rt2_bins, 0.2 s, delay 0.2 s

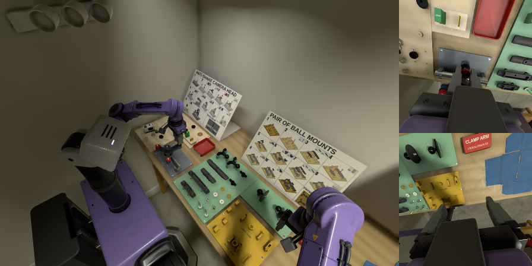R 401 -409 228, 0 0 -100, 0 -100 0, 94. L 406 224 115, 0 0 -100, 0 -100 0, 21. Base. Camera 102 -371 811, 42 57 -70, 79 -61 -2

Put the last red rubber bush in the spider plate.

0 128 128 128 128 128 128 0 128 128 126 128 128 128 206 128 128 128
